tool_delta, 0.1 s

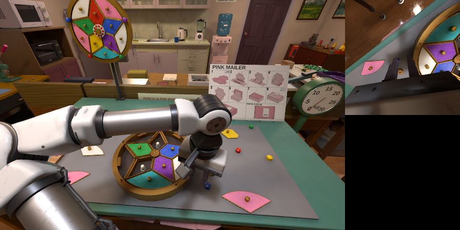R 73 384 232, -1 100 0, -91 0 42, 24. Base. Head 4 35. Camera 1342, 0 57 82, 100 0 0

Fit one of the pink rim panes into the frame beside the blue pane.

R483445501501500517500
